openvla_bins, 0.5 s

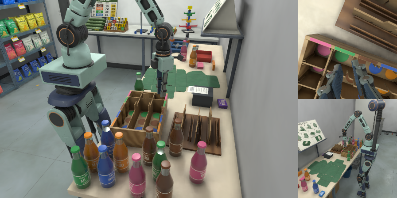R 60 -37 1004, 0 86 52, 43 47 -77, 22. Base. Camera 655, 0 -86 -52

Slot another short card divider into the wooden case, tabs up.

160 140 105 129 68 91 41 128 128 128
